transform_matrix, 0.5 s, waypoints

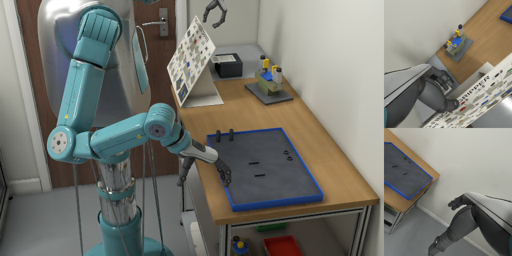R 287 -482 1093, 0 0 -100, 100 0 0, 96, tips 15 -12 123, 21 106 124, 4 106 125. L 410 578 1150, -50 -6 -86, -86 -10 51, 36, tips 16 -21 124, 24 -72 125, 7 -72 126. Base. Camera 196 -1518 1888, 5 85 -52, 100 -7 -1
right matrix: 0.000 1.000 0.000 0.287 1.000 0.000 0.000 -0.482 0.000 0.000 -1.000 1.093; gripper: 0.096; thumb: 0.015 -0.012 0.123; index: 0.021 0.106 0.124; middle: 0.004 0.106 0.125
left matrix: 0.117 -0.857 -0.502 0.410 -0.993 -0.100 -0.061 0.578 0.002 0.506 -0.863 1.150; gripper: 0.036; thumb: 0.016 -0.021 0.124; index: 0.024 -0.072 0.125; middle: 0.007 -0.072 0.126
base: 0.000 0.000 0.000

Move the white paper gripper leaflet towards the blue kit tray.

left matrix: 0.117 -0.857 -0.502 0.395 -0.993 -0.100 -0.061 0.574 0.002 0.505 -0.863 1.120; gripper: 0.025; thumb: 0.016 -0.024 0.124; index: 0.024 -0.071 0.125; middle: 0.007 -0.069 0.126
